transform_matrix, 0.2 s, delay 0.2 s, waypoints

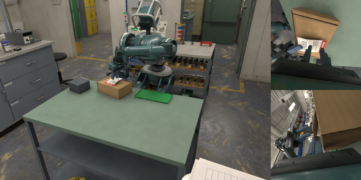R 456 18 100, 75 66 2, 1 1 -100, 0. L 522 57 138, -1 -33 -94, 100 -1 -1, 28. Base. Camera 1467 1010 706, -69 -56 -45, -62 78 -3
right matrix: 0.659 0.015 0.752 0.456 -0.752 0.013 0.659 0.018 0.000 -1.000 0.019 0.100; gripper: 0.000
left matrix: 0.010 1.000 -0.012 0.522 0.945 -0.014 -0.328 0.057 -0.328 -0.009 -0.945 0.138; gripper: 0.028
base: 0.000 0.000 0.000

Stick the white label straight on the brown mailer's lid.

right matrix: 0.659 0.007 0.752 0.456 -0.752 0.014 0.659 0.020 -0.006 -1.000 0.015 0.099
left matrix: 0.010 1.000 -0.011 0.521 0.944 -0.013 -0.331 0.026 -0.331 -0.007 -0.944 0.094
